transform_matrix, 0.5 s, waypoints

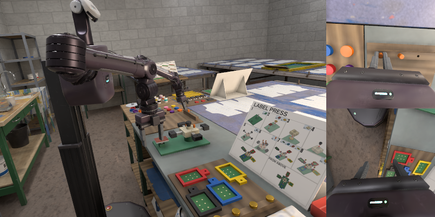R 353 -289 211, 0 0 -100, 82 57 0, 70. L 564 588 57, 25 8 -96, 30 -95 0, 13. Base. Camera 429 -1051 575, -3 96 -29, 100 0 -9
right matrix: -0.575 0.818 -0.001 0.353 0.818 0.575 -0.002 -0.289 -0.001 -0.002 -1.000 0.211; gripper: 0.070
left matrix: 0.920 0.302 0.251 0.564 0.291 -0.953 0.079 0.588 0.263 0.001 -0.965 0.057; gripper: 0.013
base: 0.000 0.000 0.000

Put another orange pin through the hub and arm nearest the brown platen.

right matrix: -0.578 0.816 0.003 0.353 0.816 0.578 0.004 -0.290 0.001 0.005 -1.000 0.211
left matrix: 0.921 0.302 0.247 0.564 0.291 -0.953 0.080 0.586 0.259 -0.001 -0.966 0.096; gripper: 0.007
base: 0.000 0.001 0.000
